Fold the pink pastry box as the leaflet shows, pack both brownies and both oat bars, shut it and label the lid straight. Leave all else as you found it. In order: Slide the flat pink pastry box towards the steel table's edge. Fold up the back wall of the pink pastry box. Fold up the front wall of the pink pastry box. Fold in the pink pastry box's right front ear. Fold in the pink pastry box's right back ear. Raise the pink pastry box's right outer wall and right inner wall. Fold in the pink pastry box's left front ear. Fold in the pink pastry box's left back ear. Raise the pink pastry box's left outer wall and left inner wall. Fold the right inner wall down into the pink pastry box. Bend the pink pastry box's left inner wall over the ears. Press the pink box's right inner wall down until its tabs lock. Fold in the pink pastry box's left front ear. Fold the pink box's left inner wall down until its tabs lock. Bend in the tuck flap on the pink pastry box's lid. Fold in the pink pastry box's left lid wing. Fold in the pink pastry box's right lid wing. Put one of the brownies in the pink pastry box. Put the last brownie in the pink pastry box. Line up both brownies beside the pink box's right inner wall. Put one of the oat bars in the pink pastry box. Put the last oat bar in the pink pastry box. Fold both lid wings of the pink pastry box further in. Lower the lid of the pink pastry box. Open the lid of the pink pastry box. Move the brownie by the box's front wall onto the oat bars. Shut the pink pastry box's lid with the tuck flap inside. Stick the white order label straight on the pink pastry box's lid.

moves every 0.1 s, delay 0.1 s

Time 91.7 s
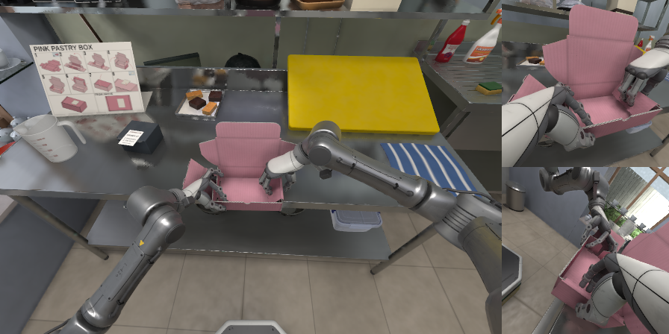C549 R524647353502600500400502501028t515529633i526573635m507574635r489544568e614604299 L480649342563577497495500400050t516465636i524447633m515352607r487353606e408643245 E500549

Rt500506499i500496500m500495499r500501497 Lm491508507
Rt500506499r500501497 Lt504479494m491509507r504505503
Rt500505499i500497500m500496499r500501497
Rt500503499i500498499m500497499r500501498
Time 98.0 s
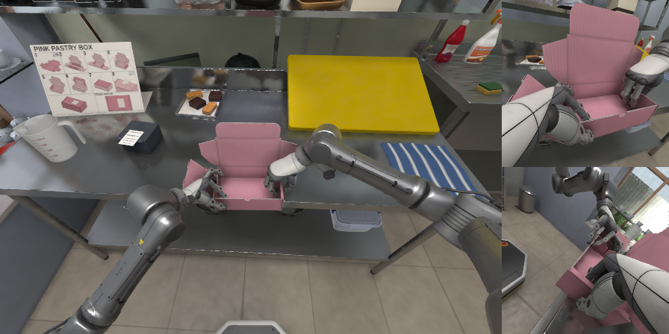C549 R526651354500600502400501492006t516538634i525561635m506560634r489547559e614604299 L481649342564577496495499400048t516461636i524444634m516351606r486354605e408643246 E500549

Rt501512496 L500485500t500500499i500498500r501500500
Rt501511496 L498475499500501502500t500502499i500496500
Rt501511497 L495472499502503506500t499507499i500490501m497502502r501501501
Rt501511497i499497499 L490476500503505511500t498512499i501483501m494504503r501502502
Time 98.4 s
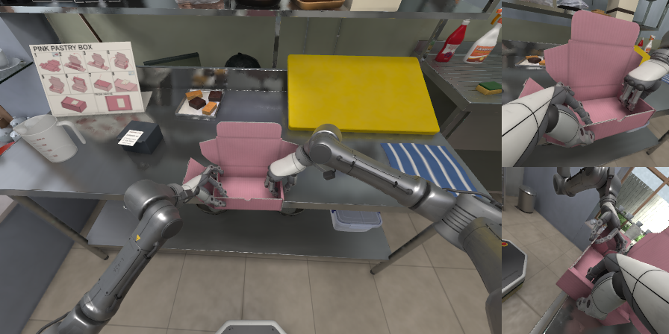C549 R526651354500600502400500493006t517538634i525561634m506560634r489547558e614604299 L480642342562578495494498400051t516463635i524440634m515351608r487354605e406641251 E500549

Rt501511497 L488480502504507514500t498515499i501478501m494504503r501502502
Rt501511496 L487483502505508515500t497517499i501477500m495503502r501501501
Rt501511496 L487485502506508516500t497519500i500477501m497502502r501501501
Rt501511496 L487485502506507516500t497520499i500480500
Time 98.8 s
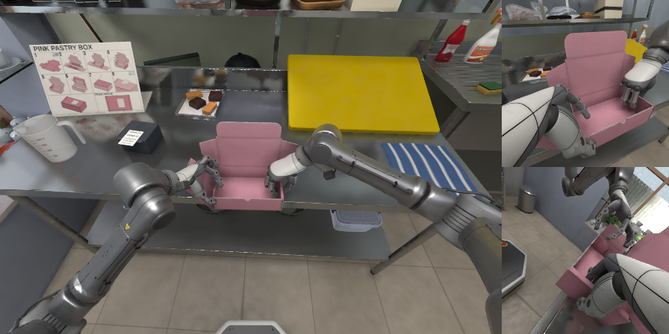C549 R526651354500600502400500493006t517538634i525561634m506559634r489547558e614604299 L474635342545589495485503401081t513481634i525413635m508356611r488356608e398635262 E500549

Rt501511497 L487485502505507516500t497521500i500484500m499501501
Rt501511497 L487485501505507515500t497517499i500491500
Rt501511497 L487485501505507515500t498513498i500493500
Rt501511496 L487486501506507516500i500493499
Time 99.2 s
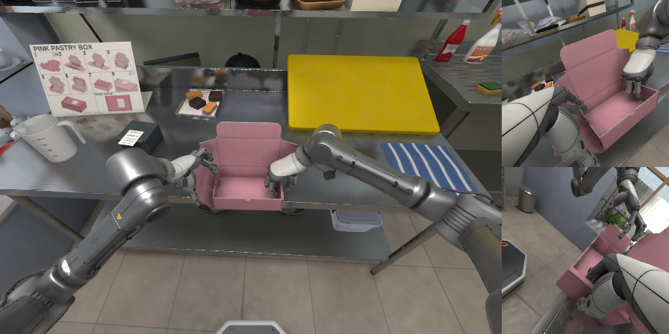C549 R526651354500600502400500493006t516538634i525561634m506559634r489547558e614604299 L469630343527596499476506403104t509505634i525393636m507357612r488357608e393629269 E500549

Rt501511496 L487486502506507516500
Rt501511496 L488487502505506514500
Rt501511497 L493491501503504509500
Rt501511497
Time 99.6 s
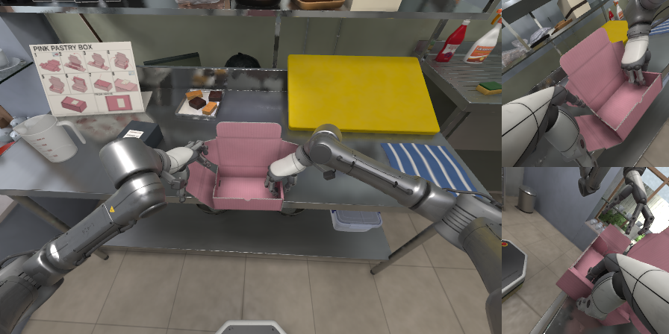C549 R526651353500600502400500493006t516538634i525561634m506559634r489547558e614604299 L462624345504600506464507407104t509511632i525386634m506357612r488357608e387621278 E500549

Rt501511497
Rt501511496
Rt501511496
Rt501511496
Rt501511497
Rt501511497
Rt501511497 Lt500499500m500505505r499511507
Rt501511496 Li500501500m500510511r498554513
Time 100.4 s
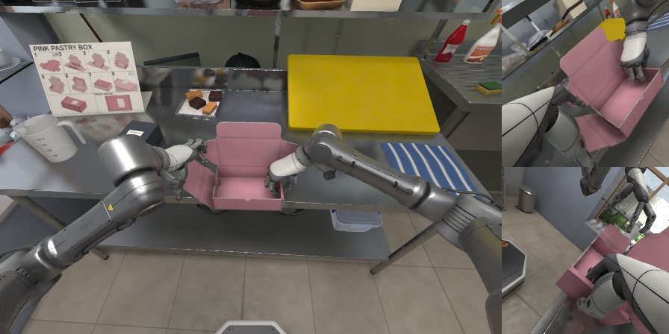C549 R526651354500600502400500493006t516538634i525561634m506559634r489547558e614604299 L462623345503600507463507407104t509512632i525386634m506357612r488357608e387621278 E500549

Rt501511496 Lt500499501m500519517r499588488
Rt501511496 L500499499m500521516r501578457
Rt501511497 Lr499540455
Rt501511497 Lm500512505
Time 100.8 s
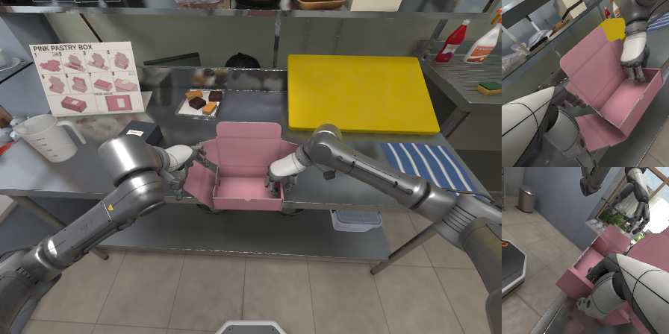C549 R526651354500600502400500493006t517538634i525561634m506559634r489547558e614604299 L462623345503600507463507407104t509511633i525388635m506376630r487447597e387621278 E500549

Rt501511497 Lr502502492
Rt501511496 Lt500498501i500501501
Rt502521492i499493497m500495497r500499503 L498500500501504499500t501494501i500507501m500505501r500500498
Rt504532486i498487495m500489494 L494501500503509496500t501491501i500511501m500507501
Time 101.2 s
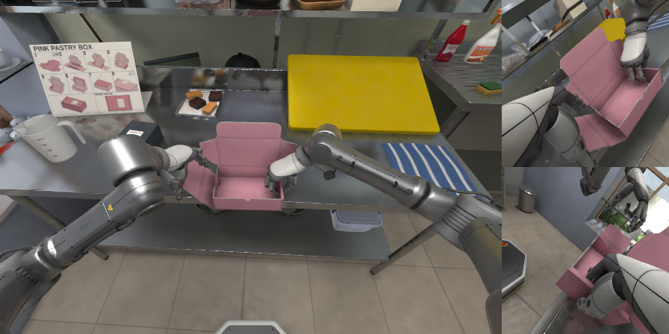C549 R526651354500600502400500493006t516538634i525561634m506559634r489547558e614604299 L462623345503600507463507407104t509510633i525387635m506387635r489457572e387621278 E500549

Rt504533484i498486494r500500502 L490501500504512494500t502490500i501511500m500510500
Rt504533484m499489494 L489501500505513494500i501510500m500510500
Rt504533484 L489501501505514494500i500510500m500510500
Rt504533484 L489501502505514494500t500498499i500510500m500510500
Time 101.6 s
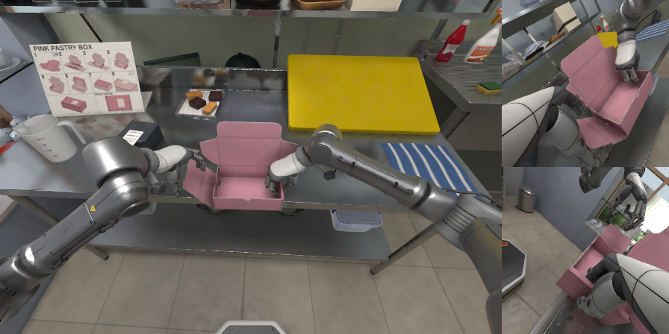C549 R526651354500600502400501493003t517539634i526560634m506558633r489547558e615604298 L459624345511599511448515416080t511497634i526403636m506400635r489457571e378617268 E500549

Rt504533484m500489495 L489500502505513493500t501494500i500510500m500511500
Rt504533484i497486494 L490501502505513493500t501491500i500510500m500511500
Rt504533484 L490501502505513494500t502490500i500511500m500511500
Rt504533484 L490501502505513494500t502490500i500511500m501511500
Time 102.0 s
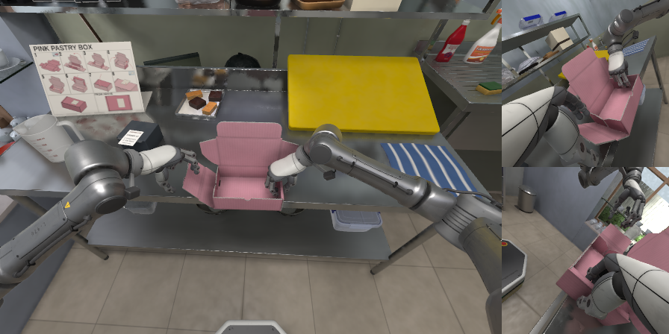C549 R526651354500600502400501493003t517539634i526560634m508558633r489547558e615604299 L455624346521597514436525427062t512492634i526415636m506412636r489457571e371613262 E500549

Rt504534484 L490501502505513494500t502489500i500505500m501510500
Rt504534484 L490501503505513494500t502489500i500504500m500505500
Rt505534484 L490502503505514493500t502490501m500504500e488482498
Rt505534484 L489502503505515493500t500494499i499506499m500506498r500500499e491484502
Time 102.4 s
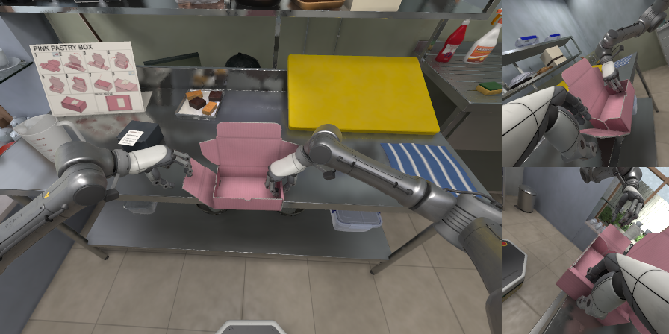C549 R526651354500600502400501493003t517539634i526560634m508558633r489547559e615604299 L451625348534593516425536444036t514477634i526425636m507425636r489457571e363604258 E500549

Rt505534484 L488503504505517492500t500501500i500501500m500501500r500499500e495490505
Rt505534484 L488503506506518492500t500499500i500499500r500500501
Rt505534484 L489503506506518491500r500500501
Rt505534484 L490504505506517492500
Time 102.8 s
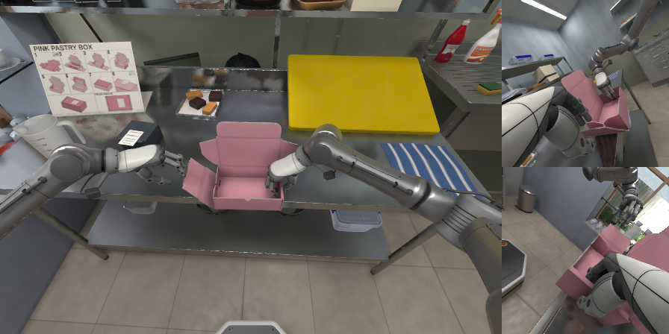C549 R526651354500600502400501493003t517539634i526560634m508558633r489547559e615604299 L447626350545588514420547463031t514475634i525428635m507427635r489456571e362601259 E500549

Rt505534484 L491505504505515492500
Rt505534484 L492506504504512493500
Rt505534484 L494507503503510494500
Rt506534484 L495508503502508495500
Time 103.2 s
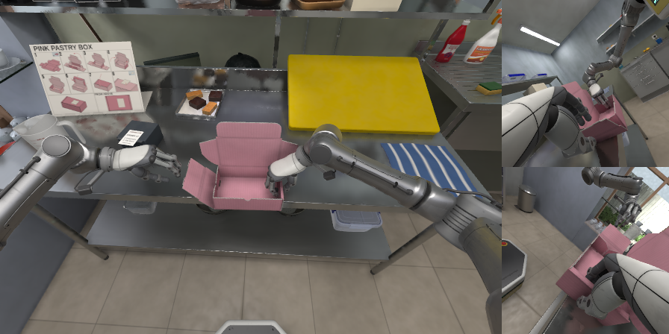C549 R526651354501600502400501493003t517539634i526560634m508558633r489547559e615604298 L443628352559580509421560486030t515473634i525427635m507426636r489457572e369608264 E500549

Rt506534484 L495514503501507494500
L494520504501506493500
L498526504501505494500
L503530504500504496500
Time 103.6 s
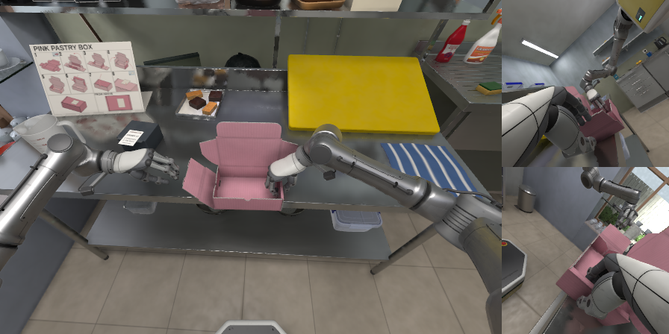C549 R526651354500600502400501493003t517539634i526560634m508558633r489547559e615604298 L441634353567574505426568495030t515473634i525427635m507426636r489457572e375614268 E500549

L512523503500504498500
L522508502500504500500
L527494501500505502500e506498514
L526486500500505504500
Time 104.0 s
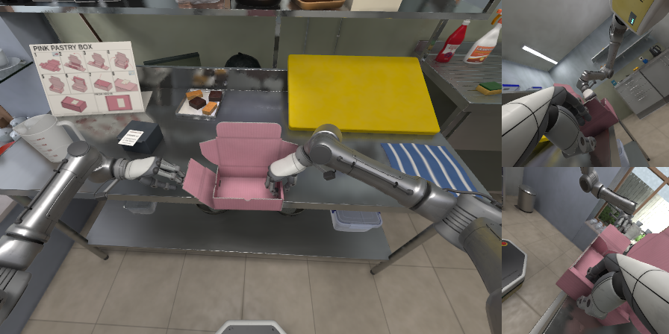C549 R526651353501600502400501493003t517539634i526560634m508558633r489547559e615604298 L447642354570572501428570499030t515473634i525427635m507426636r489457572e380617273 E500549

L526483499500504507500
L528485499500502509500
L523489499501500507500
L512494499
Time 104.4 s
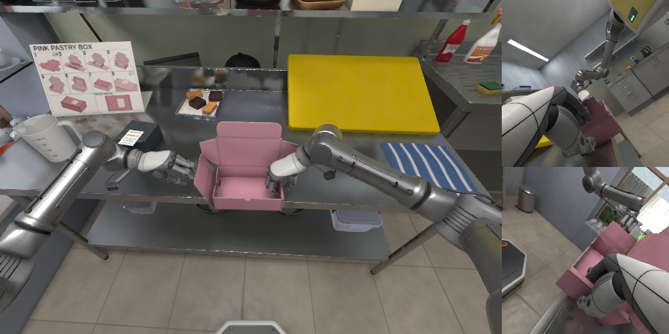C549 R526651353500600502400501493003t517539634i526560634m508558633r489547559e615604298 L456637354563577498423563503030t515473634i525427635m507426636r489457572e380614277 E500549

L503498499500500501500
hold
hold
L509498499500500504500
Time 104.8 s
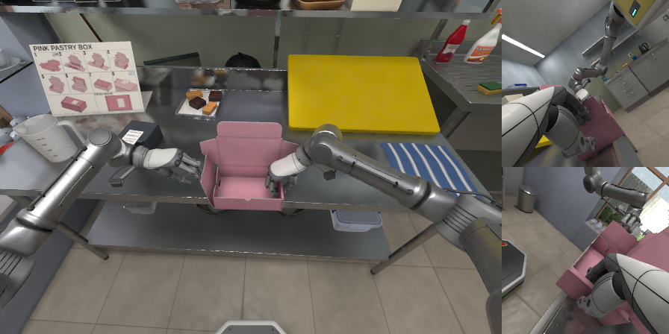C549 R526651353500600502400500493003t517539634i526560634m508558633r489547559e615604298 L459636354561579498421561503030t515472634i526427635m507426636r489457572e379613278 E500549

L523497499500500510500
L533498499501500516500
R501505498 L536502499501500518500
L531507499501500519500
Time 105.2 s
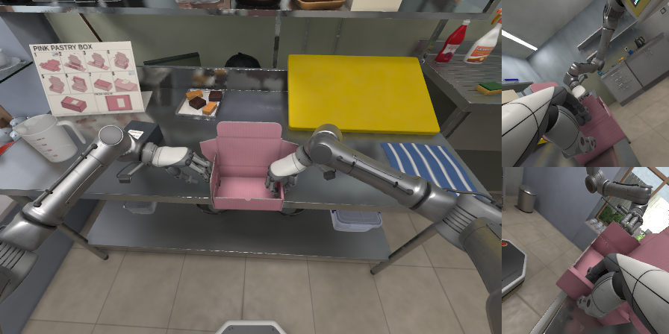C549 R526651353500600502400501493003t517539634i526560634m508558633r489547559e615604298 L467636354547588498412547503029t515472634i525427635m507427635r489457572e381610284 E500549

L525512499501500519500m500499500
L519515500501500519500i501495501
L513517501501500519500i501495501m500497501
Rt508534483i496486494 L508520501501500520500i500495501
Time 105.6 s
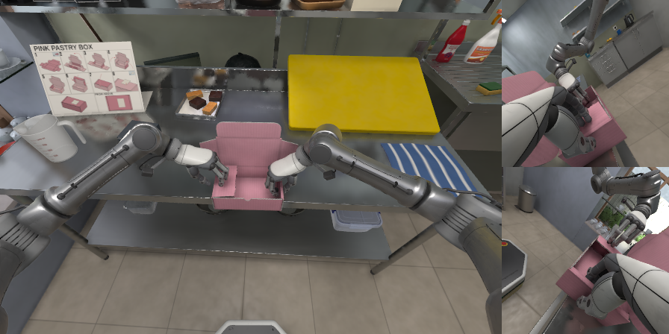C549 R526651354501600502400501493003t517539634i526560634m508558633r489547559e615604299 L475640354523597499403523504028t515473634i526427635m507429634r489457572e385606294 E500549

L504521501501499521500i500499500m500496502
L501516501500499516500i500501500
hold
Li500502500m500501500
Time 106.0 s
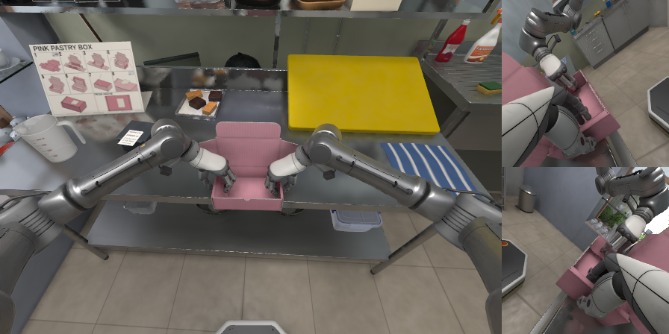C549 R526651353501600502400501492003t517539634i524560634m508558634r489547559e614604299 L476647355500600500400500503032t515473634i526425635m507424636r489457572e389604299 E500549

hold
Rt508534483m498489494 Lm500502500
Rt508534483
Rt508534483 Lt500498500m500501499
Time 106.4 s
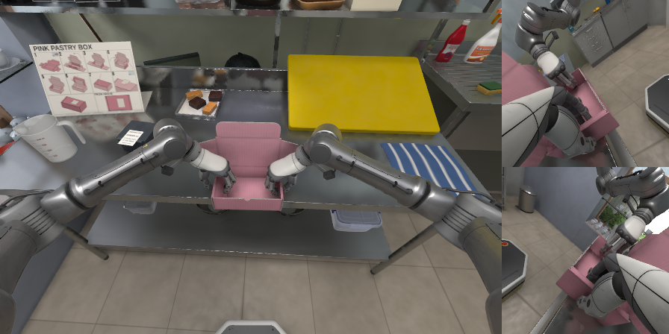C549 R526651353501600502400501492003t517539634i524560634m508558634r489547559e614603299 L476648355498600500400498503031t515473634i526426636m507425636r489457572e389604299 E500549

Rt508534483 L499501500501502501500t501495500
Rt508534483 L499503500501504501500t501495500
Rt508534483 L498504501500505501500t501496500
Rt508534483 L498504501500505501500t500499500
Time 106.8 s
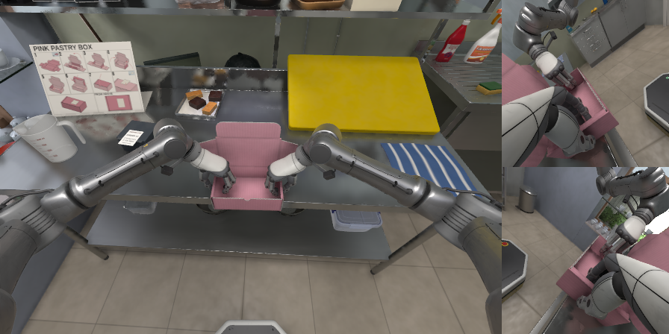C549 R526651353501600502400501492003t517539634i524560634m507558634r489547559e614603299 L475648355498600501400498507026t515468634i526427635m507426635r489457572e389604300 E500549

Rt508534483 L498504501500505501500t501490497i499506499m500505499r500500498
Rt508534483 L498504501500505501500t502477492i498512497m499511496r500500497
L498503500500503498500t503469486i498517494m499515494r500500497
L499501500499501495500t502473488r500500497
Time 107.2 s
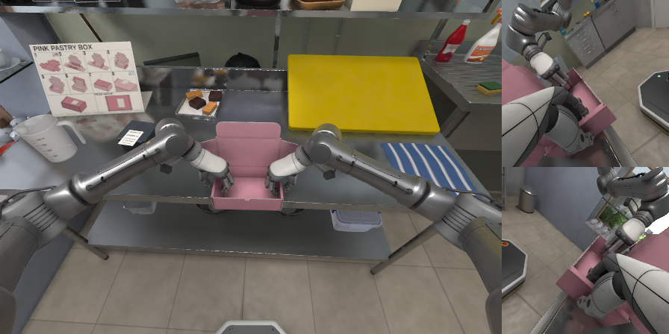C549 R526651353501600501400501492003t517539634i524560634m507558634r489547559e614603299 L474650356497600501401497514011t517460632i525432634m506433633r489456569e390603300 E500549

L500501500499500493500t502474488i498514495m500508497r500500497
L500501499499500492500t502475489r500499497
L500501499499500492500t502474488i498511497m500506498r500499497
L500502499498500492500t501474488m500506498r500499497
